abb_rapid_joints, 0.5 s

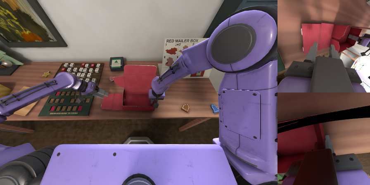R joints 140 -10 18 117 -1 -23 32, 413 -105 768, 2 4 -100, 0 -100 -4, 13. L joints 112 81 54 120 -44 -63 38, 425 228 839, 6 -60 -80, -6 -80 60, 40. Torso joints 661. Base. Head 0 58. Camera 117 1 1363, 53 0 -85, 0 -100 0
T_ROB_R: MoveAbsJ [139.5,-10.2,17.9,116.9,-0.8,-23.3,32.4], vmax, fine, tool0;
T_ROB_R: g_MoveTo 13.0;
T_ROB_L: MoveAbsJ [112.4,81.3,53.9,119.9,-44.5,-62.6,38.3], vmax, fine, tool0;
T_ROB_L: g_MoveTo 40.4;
Set_torso [661.2];
Set_base [0.0,0.0,0.0];
Set_head [0.0,58.1];

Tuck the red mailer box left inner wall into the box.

T_ROB_R: MoveAbsJ [137.0,-2.5,17.6,117.5,-2.5,-21.2,27.5], vmax, fine, tool0;
T_ROB_R: g_MoveTo 3.6;
T_ROB_L: MoveAbsJ [104.9,80.9,48.8,106.4,-26.3,-64.4,14.0], vmax, fine, tool0;
T_ROB_L: g_MoveTo 0.3;
Set_head [-0.2,58.0];
